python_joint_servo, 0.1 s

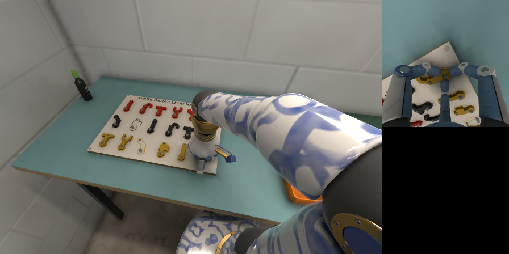R joints -13 -8 9 129 1 58 -88, 324 110 994, 0 0 -100, -32 95 0, 18, tips 0 -18 132, 14 7 131, -15 8 131. Torso joints 486. Base. Camera 19 151 1509, 67 0 -74, -1 -100 0
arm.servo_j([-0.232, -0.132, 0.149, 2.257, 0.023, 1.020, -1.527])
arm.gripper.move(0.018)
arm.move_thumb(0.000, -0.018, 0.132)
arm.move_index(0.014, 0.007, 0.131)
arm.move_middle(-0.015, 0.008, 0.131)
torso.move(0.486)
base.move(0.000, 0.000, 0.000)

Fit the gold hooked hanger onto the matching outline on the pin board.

arm.servo_j([-0.232, -0.135, 0.149, 2.253, 0.024, 1.026, -1.527])
arm.gripper.move(0.021)
arm.move_thumb(0.000, -0.020, 0.132)
arm.move_index(0.015, 0.008, 0.131)
arm.move_middle(-0.016, 0.008, 0.131)
